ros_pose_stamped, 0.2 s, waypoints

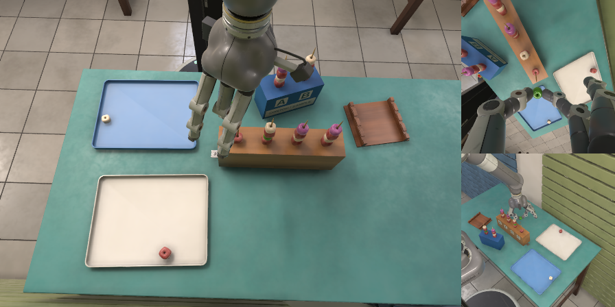R 519 152 1065, 5 -2 -100, 93 -37 5, 14, tips 0 -21 175, 30 95 176, 0 17 177, -30 95 176. Base. Camera 797 184 1512, -36 -5 -93, -17 98 1
pose: {position: {x: 0.5189, y: 0.1520, z: 1.0647}, orientation: {x: 0.828, y: 0.561, z: 0.012, w: 0.023}}
gripper: {position: 0.0143}
thumb: {thumb_x: 0.0000, thumb_y: -0.0209, thumb_z: 0.1748}
index: {index_x: 0.0303, index_y: 0.0950, index_z: 0.1763}
middle: {middle_x: 0.0000, middle_y: 0.0166, middle_z: 0.1769}
ring: {ring_x: -0.0303, ring_y: 0.0951, ring_z: 0.1758}
base: {forward: 0.0000, left: 0.0000, turn_left: 0.000}

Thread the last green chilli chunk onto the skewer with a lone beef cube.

pose: {position: {x: 0.5216, y: 0.1527, z: 1.0550}, orientation: {x: 0.828, y: 0.560, z: 0.016, w: 0.022}}
gripper: {position: 0.0000}
thumb: {thumb_x: 0.0000, thumb_y: -0.0136, thumb_z: 0.1722}
index: {index_x: 0.0303, index_y: 0.0947, index_z: 0.1765}
middle: {middle_x: 0.0000, middle_y: 0.0068, middle_z: 0.1728}
ring: {ring_x: -0.0303, ring_y: 0.0947, ring_z: 0.1759}
base: {forward: 0.0010, left: 0.0001, turn_left: 0.000}
